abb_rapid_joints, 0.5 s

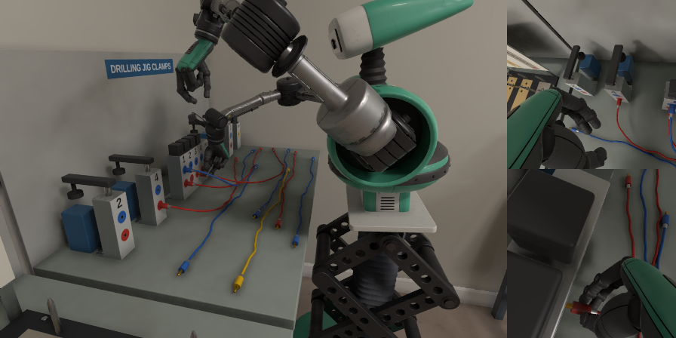R joints 104 34 -106 92 -102 86 -18, 568 -146 911, 30 35 -89, -10 -92 -39, 7, tips 13 34 125, 24 56 126, 6 57 126, -10 43 56, -22 42 51. L joints 139 24 -100 85 -75 103 -78, 481 60 1216, -15 -23 -96, -69 -67 27, 24, tips 15 -27 124, 24 -67 125, 7 -67 125, -10 -41 66, -21 -39 60. Torso joints 246. Base. Camera 138 804 1310, 24 -91 -35, -97 -25 0
T_ROB_R: MoveAbsJ [104.2,34.5,-106.3,91.6,-102.0,85.5,-18.0], vmax, fine, tool0;
T_ROB_R: g_MoveTo 6.9;
T_ROB_R: Set_thumb [12.5,34.4,124.6];
T_ROB_R: Set_index [23.9,55.5,126.2];
T_ROB_R: Set_middle [5.5,57.1,126.2];
T_ROB_R: Set_ring [-10.4,42.9,55.8];
T_ROB_R: Set_little [-21.9,41.7,51.0];
T_ROB_L: MoveAbsJ [139.1,24.3,-99.5,85.3,-74.7,103.4,-77.6], vmax, fine, tool0;
T_ROB_L: g_MoveTo 24.3;
T_ROB_L: Set_thumb [15.1,-27.3,124.4];
T_ROB_L: Set_index [23.6,-66.6,125.5];
T_ROB_L: Set_middle [6.5,-66.7,125.3];
T_ROB_L: Set_ring [-9.6,-40.5,66.4];
T_ROB_L: Set_little [-21.0,-39.0,59.7];
Set_torso [246.4];
Set_base [0.0,0.0,0.0];

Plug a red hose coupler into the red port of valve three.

T_ROB_R: MoveAbsJ [103.7,31.9,-105.2,86.3,-98.4,87.8,-19.7], vmax, fine, tool0;
T_ROB_R: g_MoveTo 0.0;
T_ROB_R: Set_thumb [18.1,65.5,111.0];
T_ROB_R: Set_index [20.9,39.9,119.5];
T_ROB_R: Set_middle [5.1,41.8,118.1];
T_ROB_R: Set_ring [-10.6,43.2,55.6];
T_ROB_R: Set_little [-21.5,41.6,51.1];
T_ROB_L: MoveAbsJ [139.0,24.3,-99.6,85.1,-74.8,103.3,-77.8], vmax, fine, tool0;
T_ROB_L: g_MoveTo 24.6;
T_ROB_L: Set_thumb [15.2,-27.1,124.5];
T_ROB_L: Set_index [23.7,-66.4,125.6];
T_ROB_L: Set_middle [6.6,-66.3,125.3];
T_ROB_L: Set_ring [-9.7,-40.6,66.6];
T_ROB_L: Set_little [-21.6,-39.0,59.9];
Set_base [0.1,-0.1,0.0];
